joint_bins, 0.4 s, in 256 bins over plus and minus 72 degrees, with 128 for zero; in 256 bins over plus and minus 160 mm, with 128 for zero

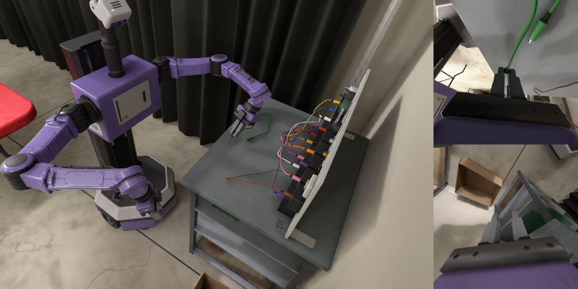R joints 106 67 81 101 -51 -93 16, 543 -296 832, 20 21 -96, -72 70 0, 27. L joints 98 46 90 76 -21 -112 -38, 554 197 859, -17 -46 -87, 95 -30 -3, 12. Torso joints 550. Base. Camera 923 -604 1674, -35 60 -72, 82 57 8

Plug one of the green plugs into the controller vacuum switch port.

128 128 128 128 128 128 128 75 146 122 110 148 96 157 212 0 127 128 128 128
